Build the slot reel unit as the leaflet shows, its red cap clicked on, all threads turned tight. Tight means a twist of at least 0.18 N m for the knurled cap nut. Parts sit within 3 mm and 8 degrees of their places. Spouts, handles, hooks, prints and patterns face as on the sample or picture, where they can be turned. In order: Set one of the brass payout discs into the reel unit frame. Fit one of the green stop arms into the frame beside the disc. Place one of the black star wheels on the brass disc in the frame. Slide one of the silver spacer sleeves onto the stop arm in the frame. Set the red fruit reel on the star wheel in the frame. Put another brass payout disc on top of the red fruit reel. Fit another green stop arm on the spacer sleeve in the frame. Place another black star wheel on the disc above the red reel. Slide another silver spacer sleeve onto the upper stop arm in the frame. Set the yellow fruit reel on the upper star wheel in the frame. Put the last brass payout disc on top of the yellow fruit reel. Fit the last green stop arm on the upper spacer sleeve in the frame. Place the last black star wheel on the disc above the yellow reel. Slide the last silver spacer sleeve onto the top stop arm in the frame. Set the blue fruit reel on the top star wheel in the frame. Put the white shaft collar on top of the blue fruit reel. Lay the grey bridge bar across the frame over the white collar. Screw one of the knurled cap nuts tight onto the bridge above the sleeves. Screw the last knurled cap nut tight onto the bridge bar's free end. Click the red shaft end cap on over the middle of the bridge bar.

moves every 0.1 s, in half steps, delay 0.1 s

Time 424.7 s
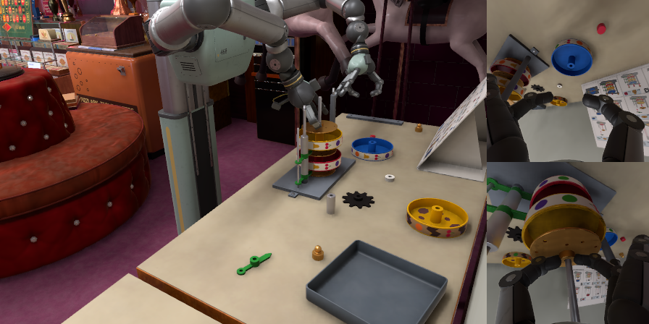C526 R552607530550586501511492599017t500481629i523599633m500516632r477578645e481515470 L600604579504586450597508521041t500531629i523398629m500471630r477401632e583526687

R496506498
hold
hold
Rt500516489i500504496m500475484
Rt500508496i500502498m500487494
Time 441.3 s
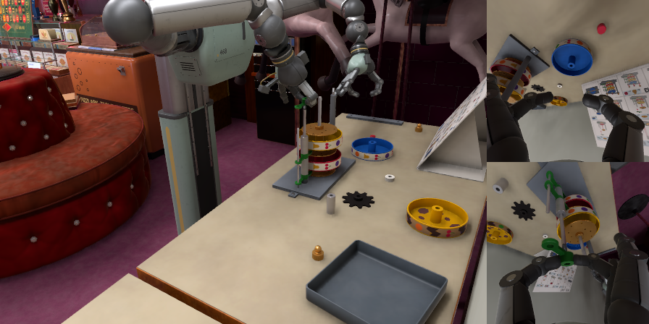C526 R540583511542586528454493589014t500482628i523578645m500514631r477577645e441519460 L599604579504586450597508521041t500531629i523398629m500471630r477401632e583526687

R498508500
R498508500
R496510500t500516490
R498498500
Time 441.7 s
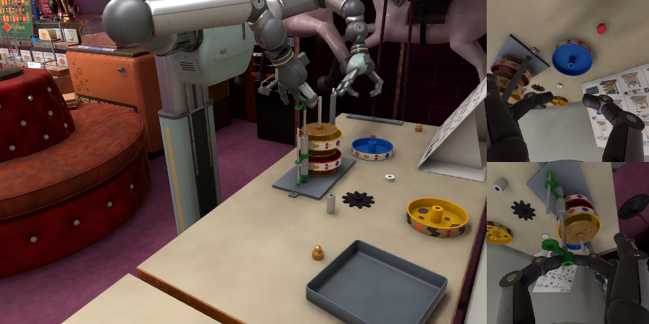C526 R540583511542586528454494588014t500482628i523578645m500514630r477577645e441520459 L599603579504586450597508521041t500531629i523398629m500471630r477401632e583526687

hold
hold
hold
hold
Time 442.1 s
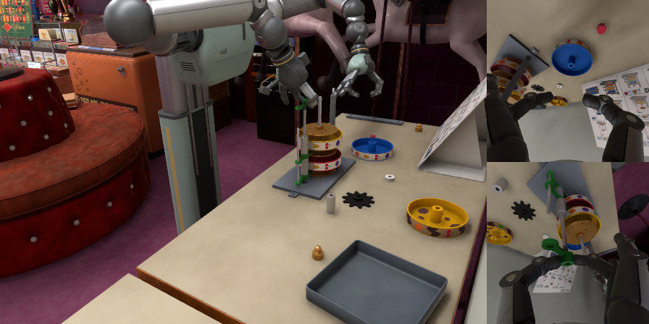C526 R540583511542586528454493589014t500482628i523578645m500514631r477577645e442520460 L600604579504587450597508521041t500531629i523398629m500471630r477401632e583526687

hold
R492496499
R488494499
hold
